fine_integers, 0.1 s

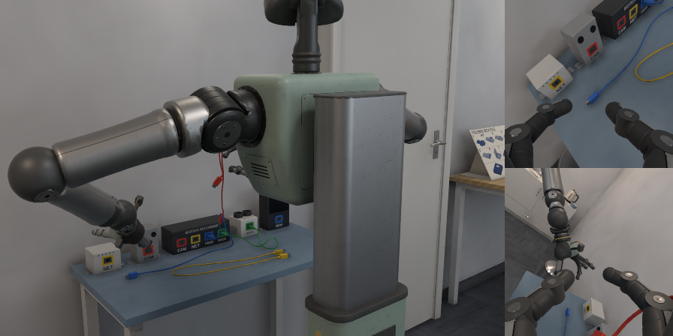R 391 -17 1150, 15 99 -7, 70 -5 71, 30, tips 0 -25 145, 23 103 129, 0 23 147, -23 108 124. L 513 246 937, 72 -40 -56, -65 -66 -37, 35, tips 0 27 144, 23 -102 129, 0 -26 146, -23 -102 129. Base. Camera -818 795 1423, 79 -58 -20, -59 -80 -1
39115,-1725,115045,-9071,-18250,-18031,3015,0,-2493,14495,2303,10270,12899,0,2292,14652,-2303,10785,12380,51308,24603,93680,24360,-12869,14632,3547,0,2738,14449,2303,-10221,12911,0,-2579,14647,-2303,-10222,12944,0,0,0

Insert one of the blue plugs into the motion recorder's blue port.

38367,-3907,117680,-8701,-18046,-17388,3025,0,-2504,14489,2303,10226,12962,0,2323,14643,-2303,11097,11757,51308,24591,93680,24361,-12862,14629,3556,0,2808,14442,2303,-10172,12971,0,-2541,14646,-2303,-10250,12990,8,-2,0
